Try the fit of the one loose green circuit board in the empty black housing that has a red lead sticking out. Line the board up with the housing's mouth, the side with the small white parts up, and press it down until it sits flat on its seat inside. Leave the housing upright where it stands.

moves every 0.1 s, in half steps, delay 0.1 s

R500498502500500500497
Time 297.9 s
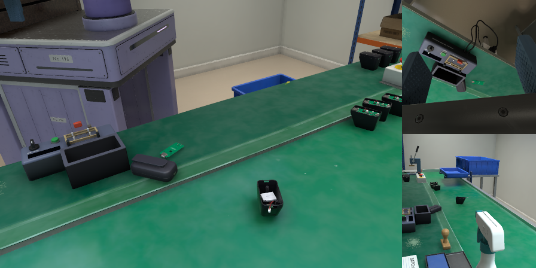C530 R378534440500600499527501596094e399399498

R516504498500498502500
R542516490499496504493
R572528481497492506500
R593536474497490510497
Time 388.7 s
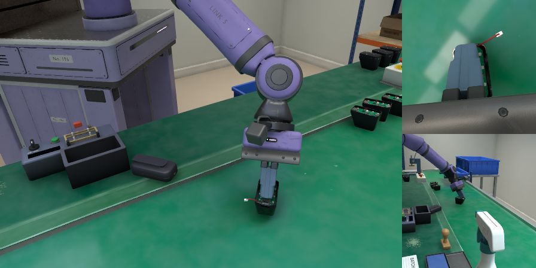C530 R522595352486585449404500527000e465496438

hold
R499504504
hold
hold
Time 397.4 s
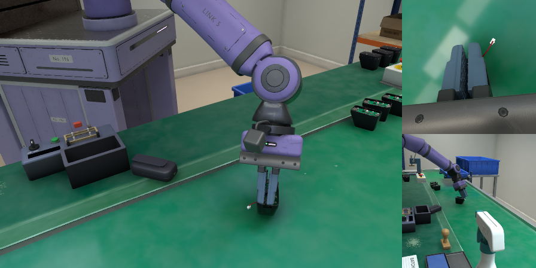C530 R521594347487588453404500527004e464500437

hold
hold
hold
hold
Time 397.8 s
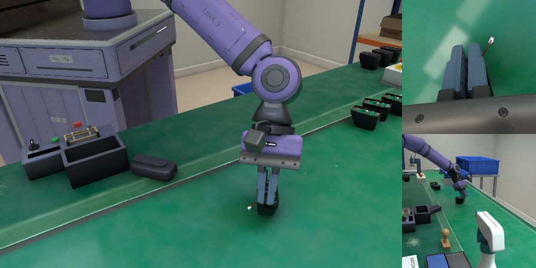C530 R521594347487588453404500527004e464500437

hold
R500494502
R500492502
R500490502
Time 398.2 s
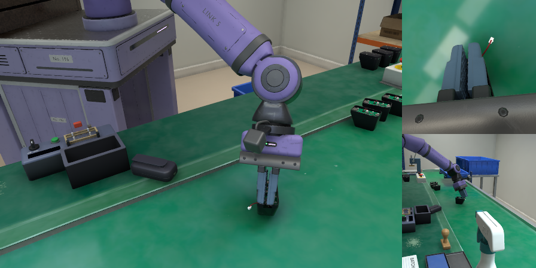C530 R521593347487588453404500527004e464499437

R498490502
R498488502500500500516
R498488502
R499490504500500500520
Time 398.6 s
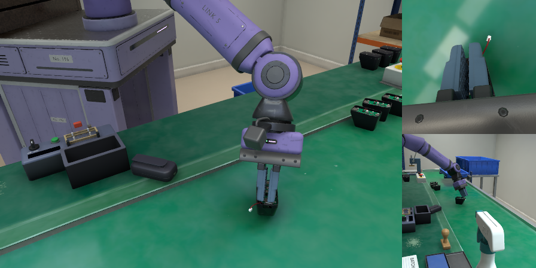C530 R521592347487588454404500527020e464498437

R500492502
R500492502
hold
hold
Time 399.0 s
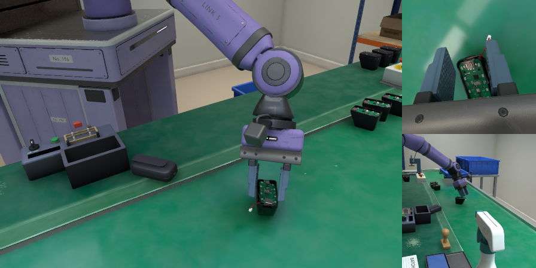C530 R521591347487588454404500527036e464497437

hold
R503496505498494500464
R509498507496488501500
R506498511492484501500
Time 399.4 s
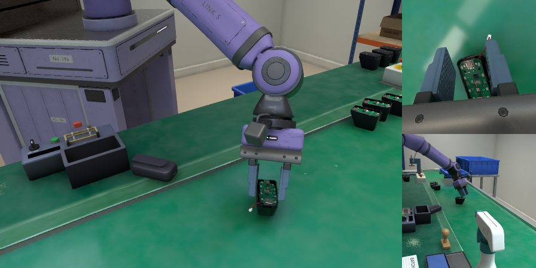C530 R522591348488587452403500524018e464496437

R502500512492486501500
R498502510494490501500e494490499
R501506508494492501500
R499504504
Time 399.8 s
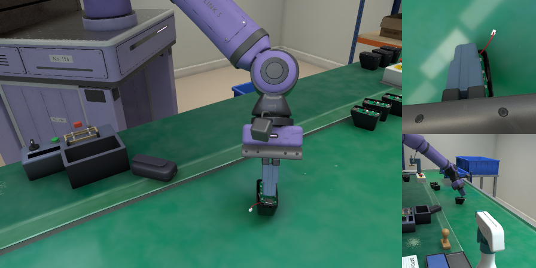C530 R523592350492585447401500515000e463493437

R501502504
R500502502
hold
R498498502
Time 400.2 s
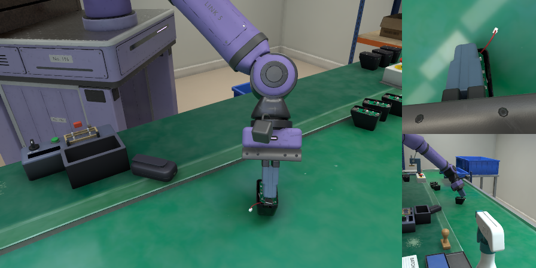C530 R523593350492584446401500514000e463494437

R498498502
hold
R500498502
hold
R498498502
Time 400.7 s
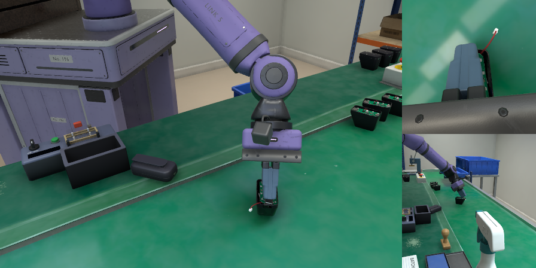C530 R523594350492584446401500514000e463494437

R498498502
hold
R499498504
hold
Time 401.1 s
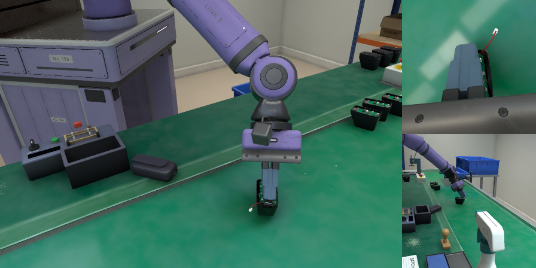C530 R523594350492584446401500514000e463494437

R500498502
hold
R498500502
hold
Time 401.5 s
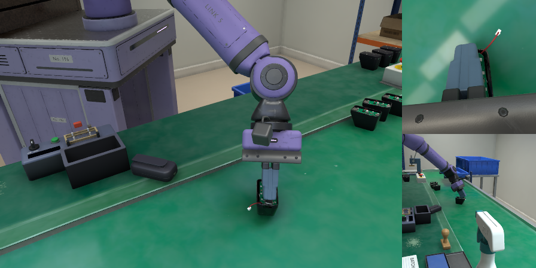C530 R523594350492584446401500514000e464495437

hold
hold
hold
R500500502
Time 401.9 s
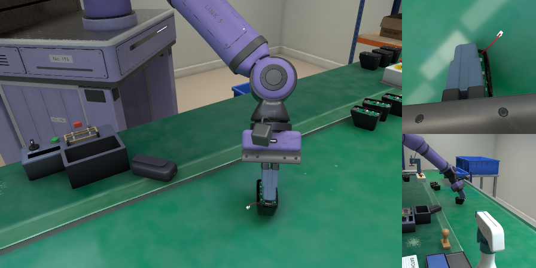C530 R523594350492584446401500514000e463495437

hold
R500500502
hold
hold
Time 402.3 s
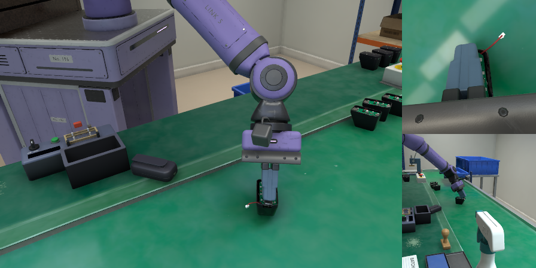C530 R523594350492584446401500514000e464495437

R500502502
hold
hold
hold
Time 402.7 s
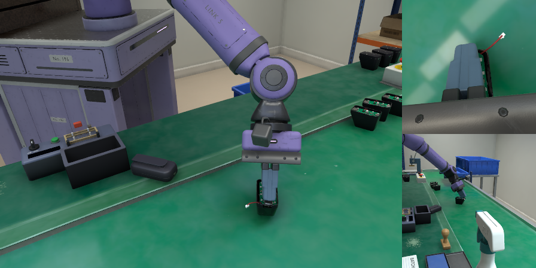C530 R523594350492584446401500514000e464495437

R500504502
hold
hold
R500504502
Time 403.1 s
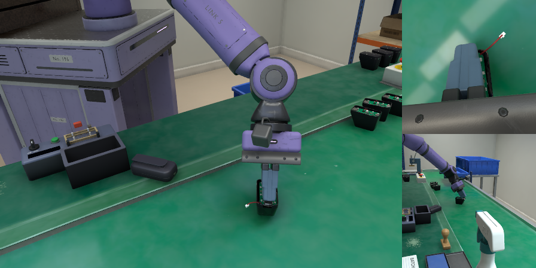C530 R523595350492584446401500514000e464495437

hold
hold
R500506502
hold
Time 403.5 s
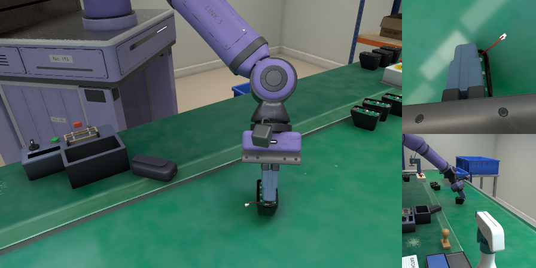C530 R523595350492584446401500514000e464495437

R500506502
R500506502
hold
R499508504
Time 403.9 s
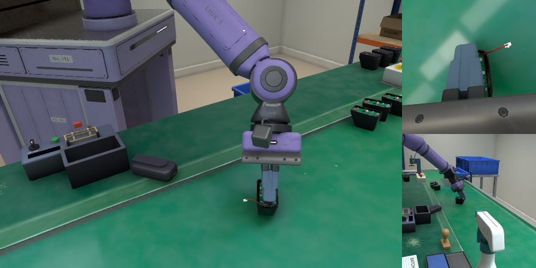C530 R523595350492584446401500514000e464495437

hold
hold
hold
hold
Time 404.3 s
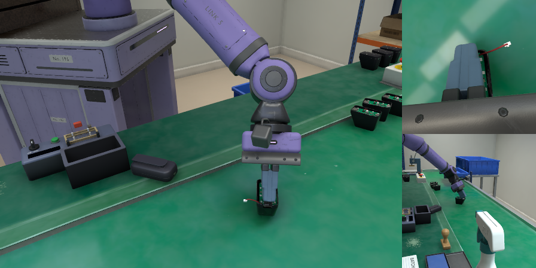C530 R523595350492584446401500514000e464495437

hold
hold
hold
hold
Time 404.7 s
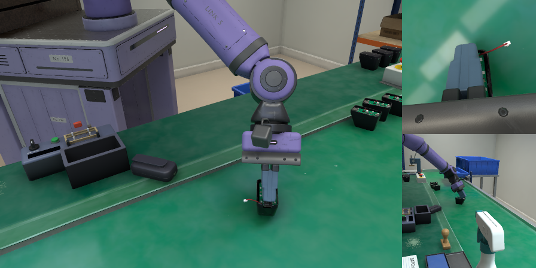C530 R523595350492584446401500514000e464495437

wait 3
R500506502
R500504502
R500502502
hold
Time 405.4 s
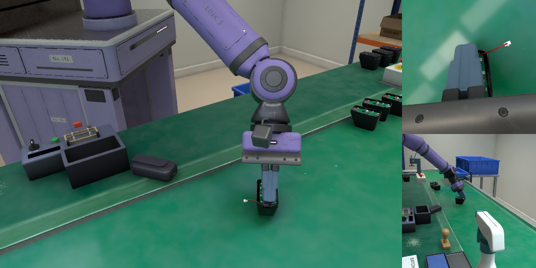C530 R523595350492584446401500514000e464495437

R498500502
R497498504
hold
R500496502
hold
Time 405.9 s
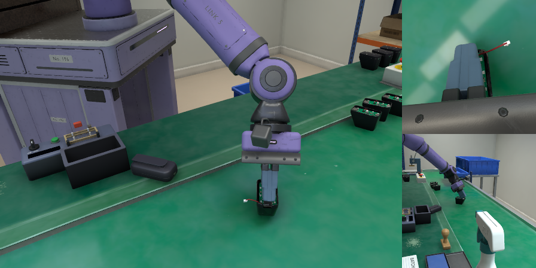C530 R523595350492584446401500514000e464495437

R500494502
hold
R498492502
R498488502
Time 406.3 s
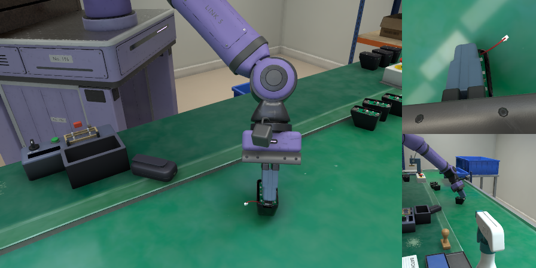C530 R523594350492584446401500514000e464495437

R498486502
R500484502
R500482502500500500522
R500482498502500498500
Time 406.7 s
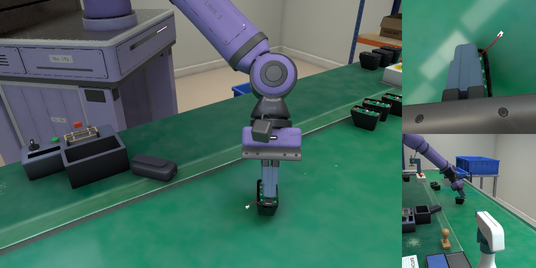C530 R523592350492584446401500514008e463492437

R499484496506500499538
R499486494508500499500
R501490496506500499500
R498494498
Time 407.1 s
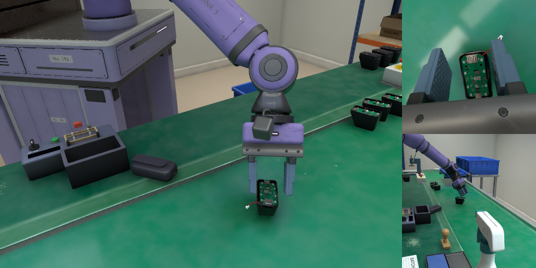C530 R523590348493586450401500514046e462494436

hold
R500496502
hold
hold
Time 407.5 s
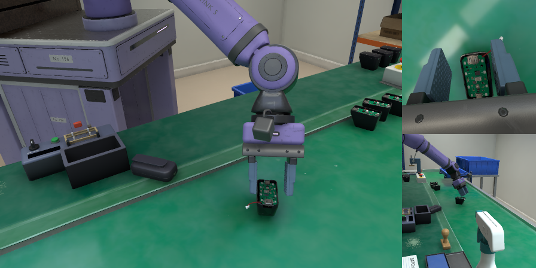C530 R523590348493587450401500514046e462494436

hold
R506486503
R516476504498500500500
R531470507
R545472509498500500500
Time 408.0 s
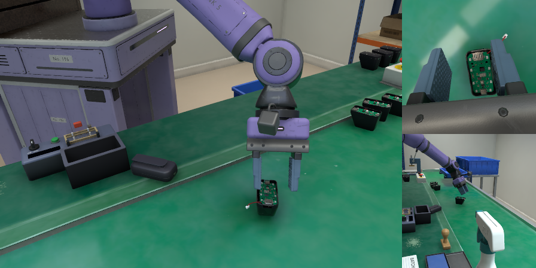C530 R527586349493586450401500514046e464493437

R553478508
R553484508
R540490506
R524494504
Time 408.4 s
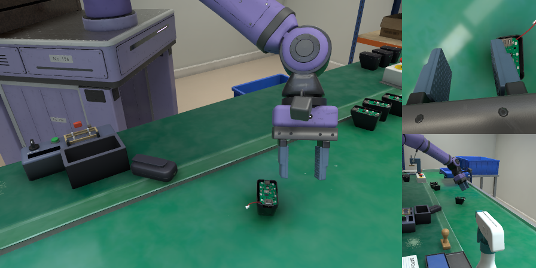C530 R538583350493586449401500514046e472498441

R508496503
hold
R500496502
hold
